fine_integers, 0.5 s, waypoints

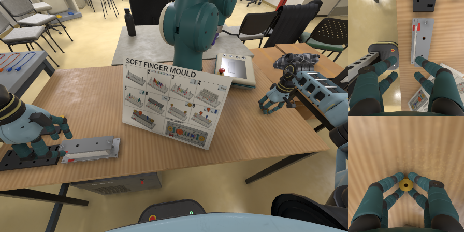R 506 -538 16, 0 0 -100, 1 100 0, 7, tips 19 -12 131, 19 12 132, -19 11 132, -19 -12 132. L 326 282 206, 0 0 -100, 100 -2 0, 35, tips 19 26 131, 19 -26 131, -19 -25 131, -19 26 131. Base. Camera 127 -10 540, 60 -8 -79, -13 -99 0
50616,-53807,1600,-154,-31402,7,728,1863,-1166,13126,1857,1181,13166,-1857,1122,13184,-1857,-1151,13178,32590,28220,20605,-22427,-21999,10,3540,1861,2595,13108,1857,-2565,13114,-1857,-2540,13109,-1857,2573,13116,0,0,0

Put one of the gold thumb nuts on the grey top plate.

50614,-53808,1577,-154,-31398,3,0,1863,-766,12926,1857,318,12859,-1857,352,12863,-1857,-298,12782,32597,28220,20604,-22429,-22000,14,3614,1861,2636,13137,1857,-2603,13121,-1857,-2578,13117,-1857,2631,13124,2,-13,5
